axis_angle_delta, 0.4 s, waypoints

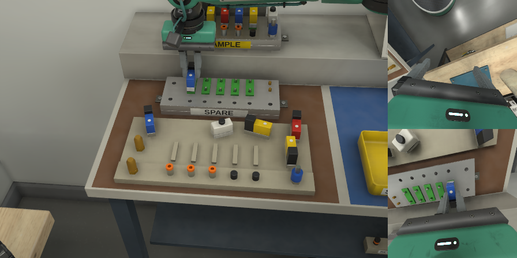R 745 -280 60, 0 1 -100, 82 57 0, 17. L 496 316 221, 0 0 -100, 0 100 0, 110. Base. Camera 226 255 636, 49 -50 -72, -75 -66 -5

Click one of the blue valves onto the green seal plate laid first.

right position: 0.0 0.0 -1.4; rotation: -0.91 0.39 0.16 0.2; gripper: 0.0
left position: 0.1 0.0 0.0
